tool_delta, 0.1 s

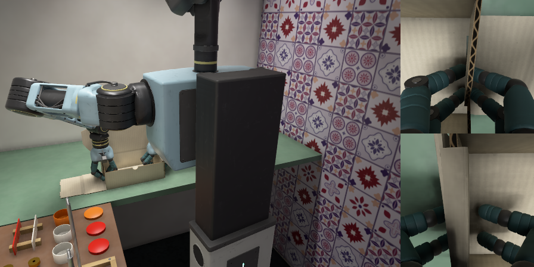R -171 601 1084, 0 100 0, -91 0 -41, 22, tips 19 -19 109, 19 19 109, -19 19 109, -19 -19 109. L -371 590 997, 0 100 0, -91 0 -41, 0, tips 15 7 126, 19 -7 126, -19 -5 129, -19 9 130. Base. Camera 607, 1 37 93, 100 -1 0

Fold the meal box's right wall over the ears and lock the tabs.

R500498501500500500491t500505500i500495500m500496500r500503500 L500500501500500500500t499493495i500514493m500515493r500482491 B500500500
